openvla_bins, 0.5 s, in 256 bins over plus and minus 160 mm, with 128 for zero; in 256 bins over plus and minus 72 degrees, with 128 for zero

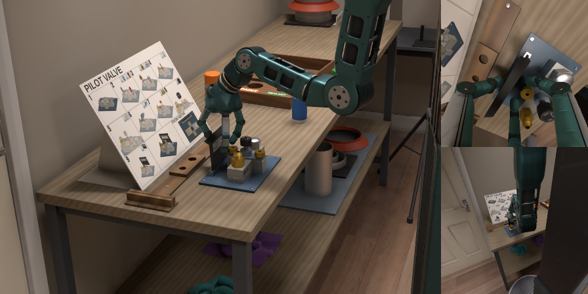R 5 -13 1784, -3 90 43, 92 19 -34, 45, tips 0 -31 153, 27 15 152, -26 15 152. Base. Camera 1636, -3 -91 -40

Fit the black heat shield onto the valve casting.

126 104 117 128 128 128 79 128 128 128 128 128 128 128 128 128 128 128 128
